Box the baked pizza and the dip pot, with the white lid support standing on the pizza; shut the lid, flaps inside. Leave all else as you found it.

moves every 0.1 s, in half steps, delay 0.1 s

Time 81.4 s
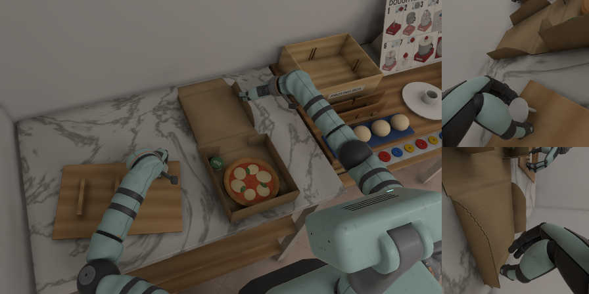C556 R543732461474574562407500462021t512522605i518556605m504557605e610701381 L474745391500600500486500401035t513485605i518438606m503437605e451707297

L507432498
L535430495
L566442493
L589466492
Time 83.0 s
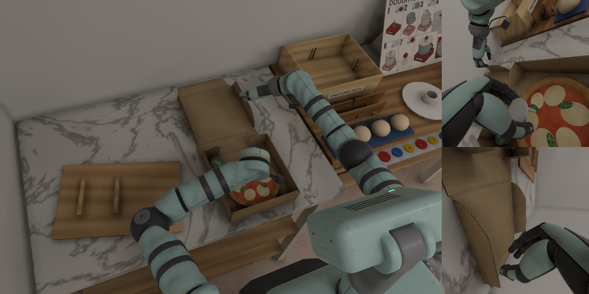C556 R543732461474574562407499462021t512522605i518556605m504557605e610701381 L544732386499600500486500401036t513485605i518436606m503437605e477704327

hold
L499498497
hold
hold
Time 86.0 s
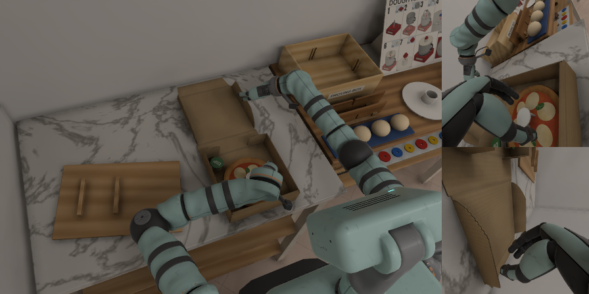C556 R543732461474574562407499462021t512522605i518556605m504557605e610701381 L552729369493599512453507412054t513494605i518427606m503427605e474704325

L537508409513550513500
L532508420511544510500
L526506437508536509500
L515504463504520506500
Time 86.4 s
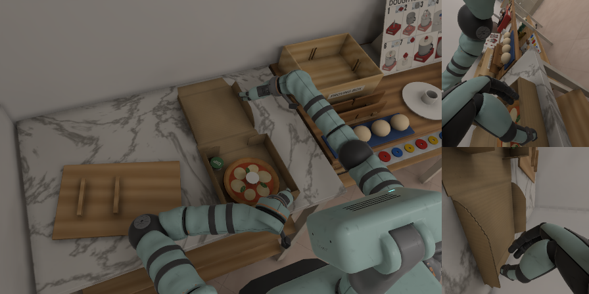C556 R543732461474574562407499462021t512522605i518556605m504557605e610701381 L559731354491597522429509430054t513494605i518427606m503427605e474707324

hold
L501498496
hold
R500500494 L501502498t500503500i500497500m500497500
R501516492 L498522499t500509500i500491500m500491500
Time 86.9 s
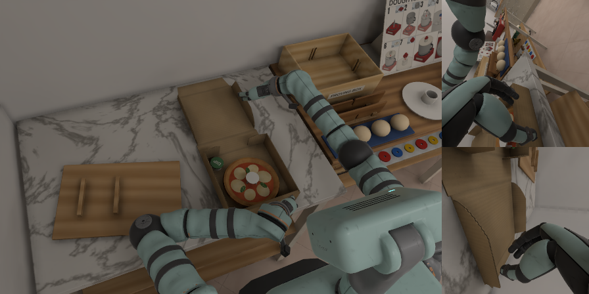C556 R543732461474574562407499462021t512522605i518556605m504557605e610701381 L560731351490597524425509435054t513494605i518427606m503427605e474707324

R501532492501502498500 L496542501t500514499i500487499m500486500
R500536494 L494544504t500514498m500486500
R500532494 L494536506i500492499
R500530494 L495522509t500504499
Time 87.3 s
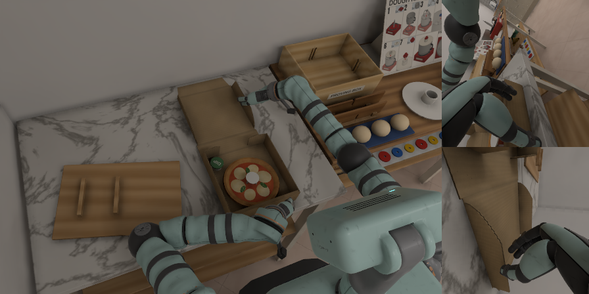C556 R543740460475574562407500463021t512522605i518556605m504557605e609704379 L559740352490597524425509435081t513508604i518414605m503412605e473714319

R501528496 L496508511
R501516496
hold
R502496494
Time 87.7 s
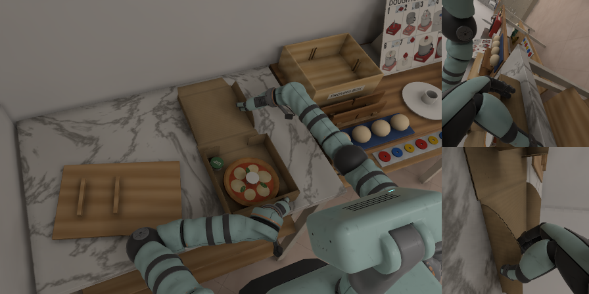C556 R543745460475574562407500463021t512522605i518556605m504557605e608705379 L558742354490597524425509435081t513510603i518411604m503410605e473714318

hold
hold
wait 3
R500492494
hold
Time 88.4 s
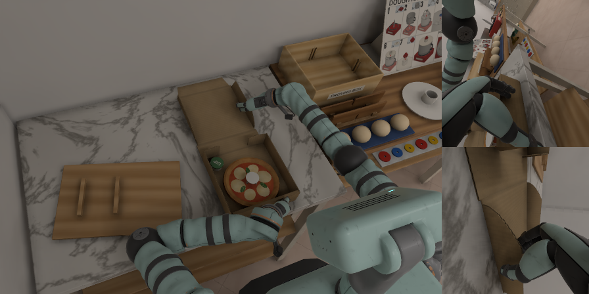C556 R543745460475574562407500463021t512522605i518556605m504557605e608705379 L558742354490597524425509435081t513510603i518411604m503410605e473714318

hold
hold
R501496496
hold
hold
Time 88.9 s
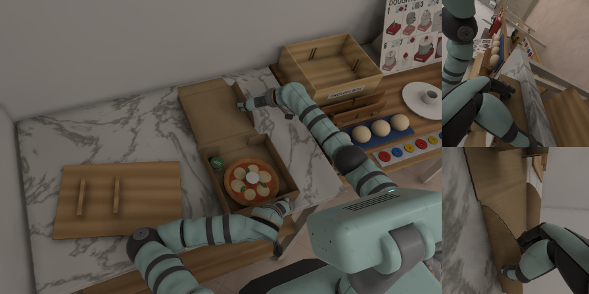C556 R543745460475574562407500463021t512522605i518556605m504557605e608705379 L558742354490597524425509435081t513510603i518411604m503410605e473714318

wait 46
Rt500506500i500497500m500496500
Ri500496500m500495500
Rt500506500i500496500m500495500
Rt500505500i500496500m500495500
Rt500505500i500496500m500495500
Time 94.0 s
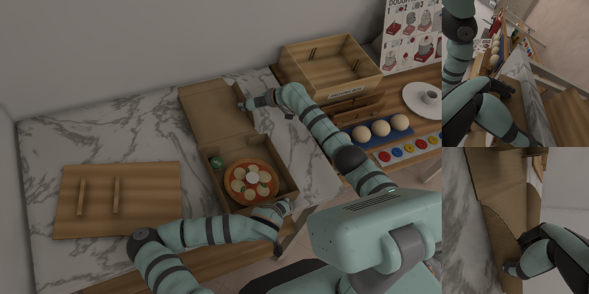C556 R543745460475574562407500463011t513528605i518552605m504552605e608705379 L558742354490597524425509435081t513510603i518411604m503410605e473714318

Rt500505500i500496500m500495500
Rt500503500i500495500m500495500
Rt500500499i500495500m500495500
R503486491i500495500m500495500
